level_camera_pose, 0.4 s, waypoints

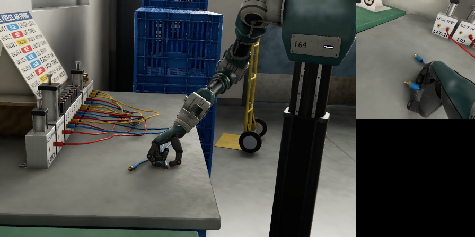R -14 496 1153, 6 91 -42, -99 0 -14, 12, tips 17 28 106, 18 66 108, 7 44 74, -10 40 66, -21 39 59. Base. Camera 492, 1 28 96, 100 -5 0
R496624538506591458401500486012t500500500i500500500m500500500r500500500l500500500 B500500500

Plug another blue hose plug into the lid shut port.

R496625538506591458401500487006t500505500i500495500
